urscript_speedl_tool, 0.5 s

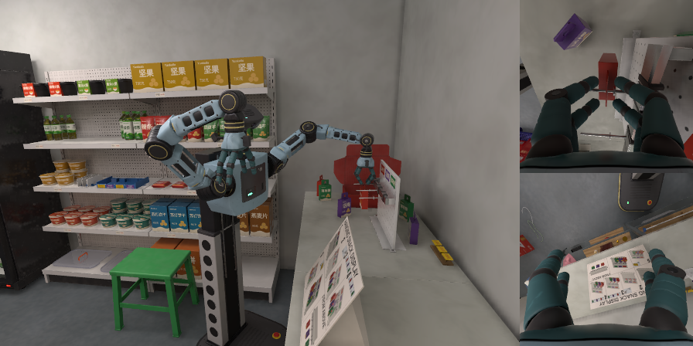R -79 239 918, 0 100 0, 54 0 84, 112, tips 19 -66 131, 19 66 131, -19 66 131, -19 -66 131. L 536 468 1566, -2 100 0, 99 2 -16, 20, tips 19 18 130, 19 -18 131, -19 -18 131, -19 17 131. Base. Camera 701, -1 25 97, 100 4 0

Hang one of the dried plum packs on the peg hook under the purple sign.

speedl(in_tool([0.000, 0.000, 0.000, 0.00, 0.00, 0.00]), a=5) # right
rq_move(0) # right
set_thumb([0.000, 0.000, 0.000]) # right
set_index([0.000, 0.000, 0.000]) # right
set_middle([0.000, 0.000, 0.000]) # right
set_ring([0.000, 0.000, 0.000]) # right
speedl(in_tool([0.006, -0.019, -0.062, 0.00, 0.00, 0.07]), a=5) # left
rq_move(208) # left
set_thumb([0.000, -0.001, 0.002]) # left
set_index([0.000, 0.000, 0.000]) # left
set_middle([0.000, 0.000, 0.000]) # left
set_ring([0.000, 0.000, 0.000]) # left
set_base([0.000, 0.000, 0.000])
